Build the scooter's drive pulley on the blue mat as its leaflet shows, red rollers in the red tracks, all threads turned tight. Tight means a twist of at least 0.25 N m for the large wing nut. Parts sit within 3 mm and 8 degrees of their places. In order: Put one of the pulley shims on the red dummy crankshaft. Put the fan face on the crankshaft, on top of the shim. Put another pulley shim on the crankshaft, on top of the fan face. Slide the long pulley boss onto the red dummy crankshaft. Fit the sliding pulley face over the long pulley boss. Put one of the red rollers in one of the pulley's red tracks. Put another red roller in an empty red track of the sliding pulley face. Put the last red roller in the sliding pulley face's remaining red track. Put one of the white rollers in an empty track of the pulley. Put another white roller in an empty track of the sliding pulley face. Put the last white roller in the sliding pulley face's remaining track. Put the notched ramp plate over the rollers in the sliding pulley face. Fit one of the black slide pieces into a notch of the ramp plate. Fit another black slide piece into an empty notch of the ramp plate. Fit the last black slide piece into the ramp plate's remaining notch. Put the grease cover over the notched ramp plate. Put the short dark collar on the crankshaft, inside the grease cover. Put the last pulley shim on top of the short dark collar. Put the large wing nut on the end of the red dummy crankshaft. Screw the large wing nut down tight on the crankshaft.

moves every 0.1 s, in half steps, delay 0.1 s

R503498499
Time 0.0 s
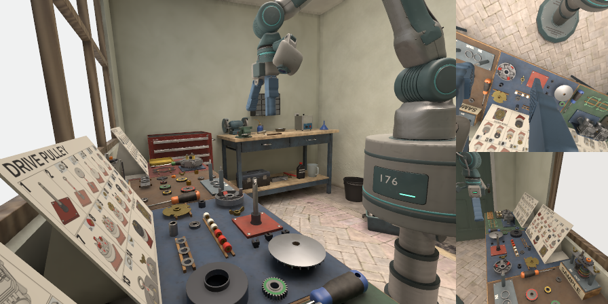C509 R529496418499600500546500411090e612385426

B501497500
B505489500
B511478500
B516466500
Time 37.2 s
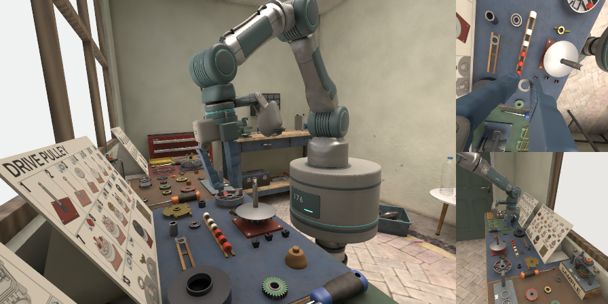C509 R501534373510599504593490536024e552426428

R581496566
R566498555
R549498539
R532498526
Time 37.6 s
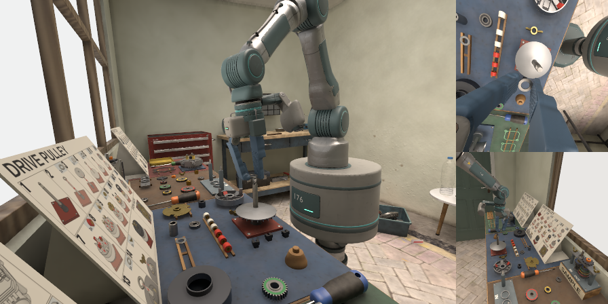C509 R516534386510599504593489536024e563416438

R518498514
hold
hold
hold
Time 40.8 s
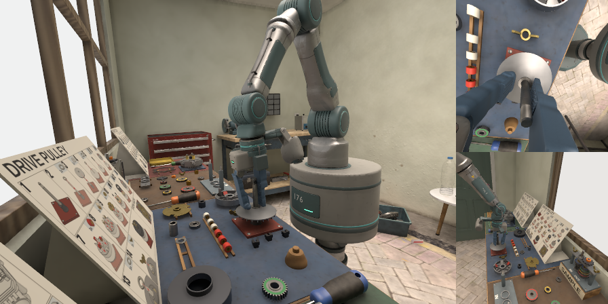C509 R517556394509600503593490535031e557421435

R501478503
R503458503
R501426503499500502500
R502398501
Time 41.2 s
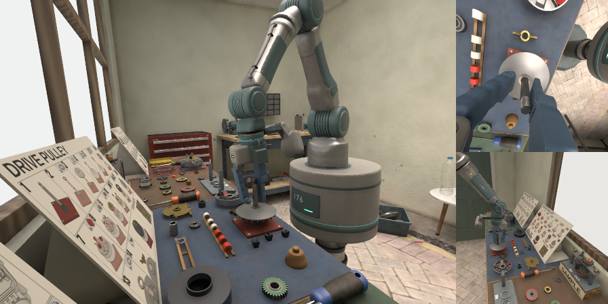C509 R517550394509600503593490535031e559419437

R500378500499500502500
R499374502499500502500
R487372499
R474378496499500502500
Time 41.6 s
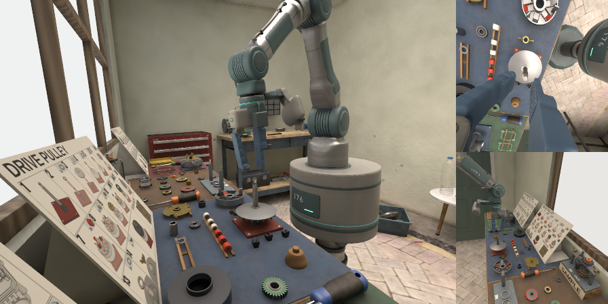C509 R517527394507600502593493535031e569412446

R451398488
R431422484501500503500
R405454478501500503500
R388480473498498504500
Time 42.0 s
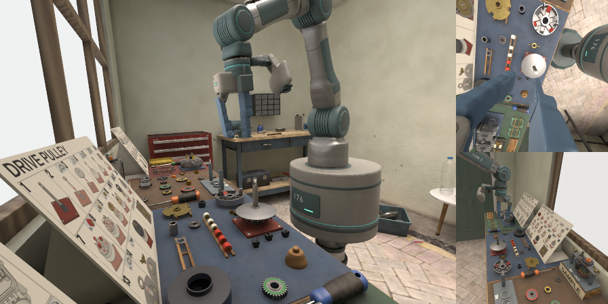C509 R506507391506600502593494535031e570411449

R377508473
R377528473498500504500
R385550474
R397568477498500506500
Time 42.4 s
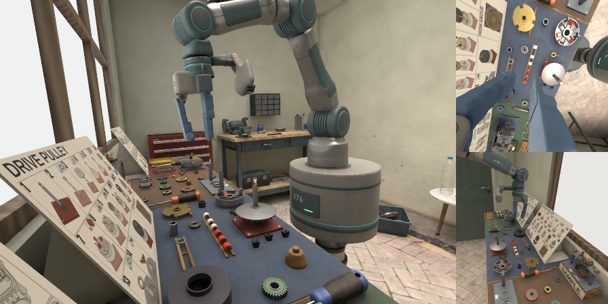C509 R482510385504600501593495536031e555420440

R414592482
R436608487498500506500
R460620492498500506500
R479620498
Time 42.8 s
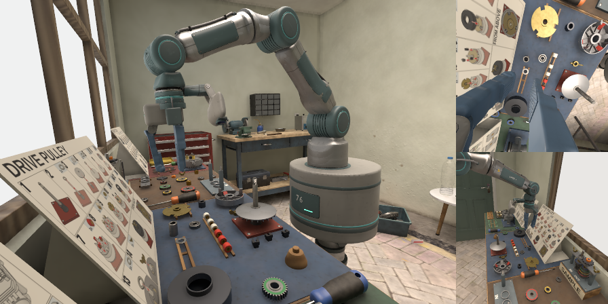C509 R466528381503600501593497536031e540433433

R493608501
R497590501498500504500
R502564501
R504542502
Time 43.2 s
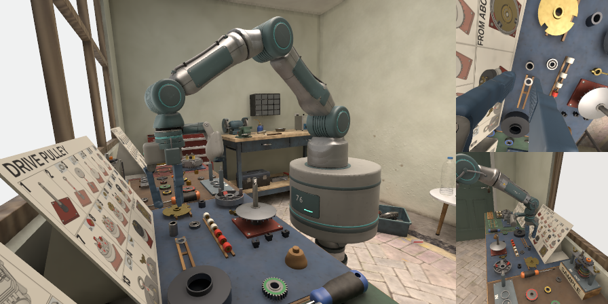C509 R464549380501600500593499536031e533441429

R501520503
R501506503
hold
hold
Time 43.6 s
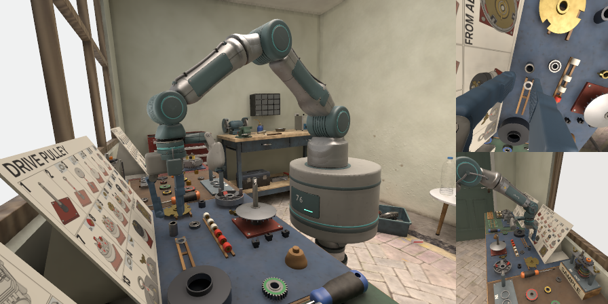C509 R464553380500600500593500536031e532443428

hold
hold
R502498501
hold
R502498501
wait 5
R497512514
R493526527
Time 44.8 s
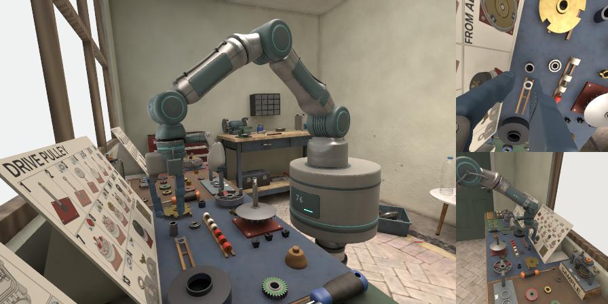C509 R464553380500600500593500536031e532443428

R492538531
R495536524
R497534512
R500528504
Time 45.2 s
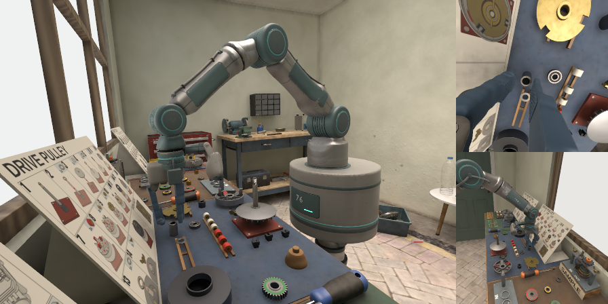C509 R462561385500600500593500536031e530445429

R500522500
R498514499
hold
R501500503
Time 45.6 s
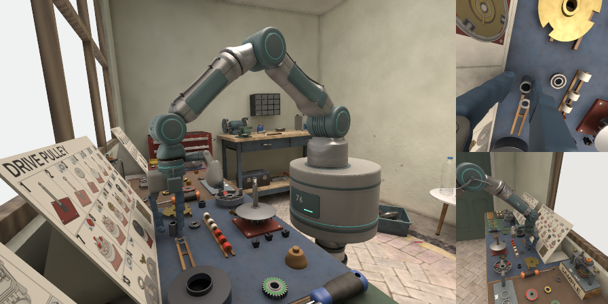C509 R461566385500600500593500536031e528448428

hold
hold
R502498501
R502498501500500500481
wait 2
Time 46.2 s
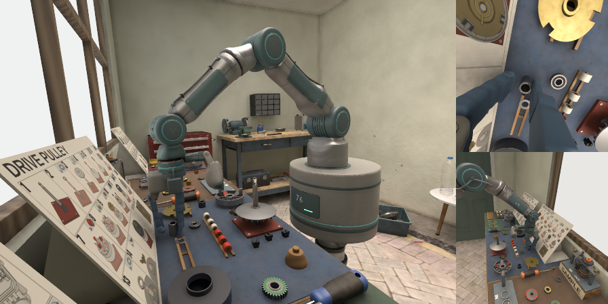C509 R461566385500600500593500536031e528448428

hold
hold
hold
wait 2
R502474501
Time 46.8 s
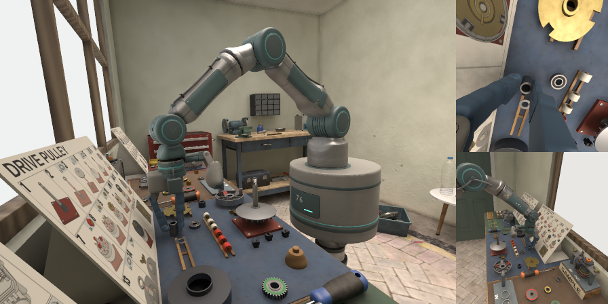C509 R462566385500600500593500536020e528448428

R504450502
R513420501499496502500
R527410502500494500500
R552412504500494500500
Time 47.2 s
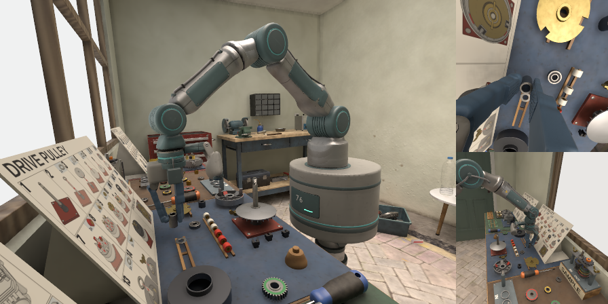C509 R462558385500600500593500537020e531443430

R576426505500492500500
R602444505502490501500
R614454506503490499500
R621460506501490498500
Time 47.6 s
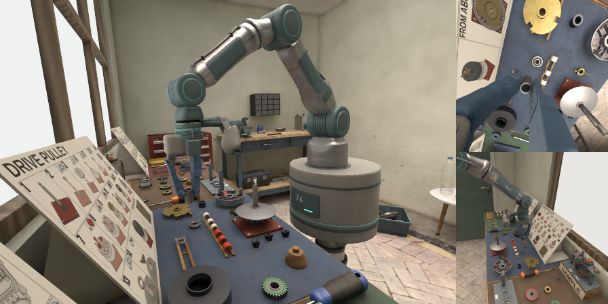C509 R476543386499600499591501542020e544429434

R618460507499490497500
R618460507501490498500
R614462506502490496500
R600468504502492496500
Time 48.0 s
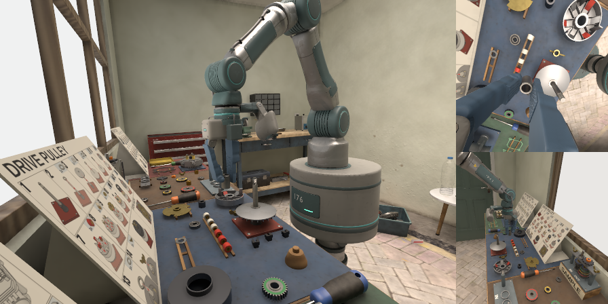C509 R503534387499600500587501549020e564415441

R580474505501494498500
R557480504
R540486503499498497500
R521492502
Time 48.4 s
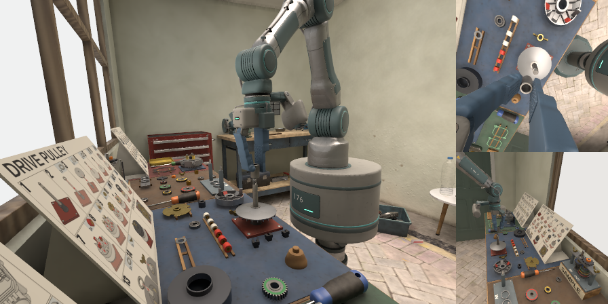C509 R517530388499600500585501552020e571412445

R507496503
R501496503500500500500
hold
hold
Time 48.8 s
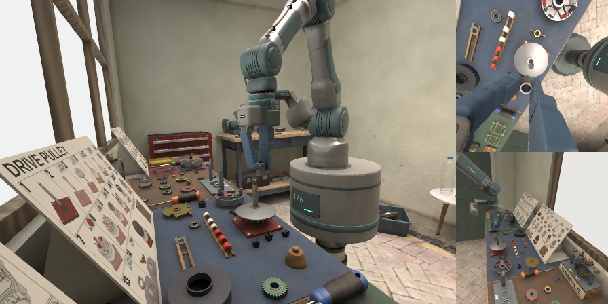C509 R519529388500600500585500553020e573411446

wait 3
R491500518
R482504534
R482508534
R489512521
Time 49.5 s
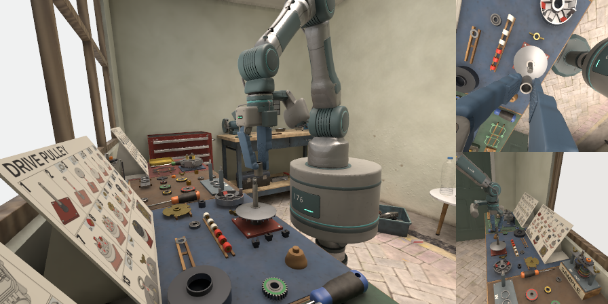C509 R518530391500600500585500553020e572411447

R496518509
R500522504
R501526503
R501530503
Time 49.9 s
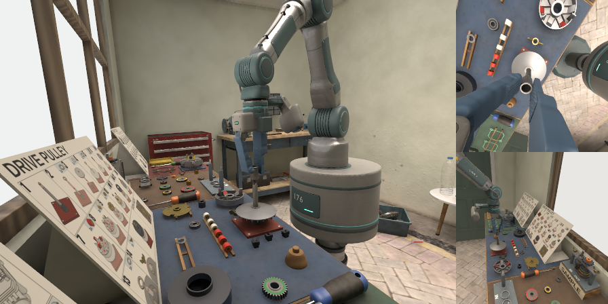C509 R516534393500600500585500553020e570412446

R501540503
R501550503
R501556503
R501552503
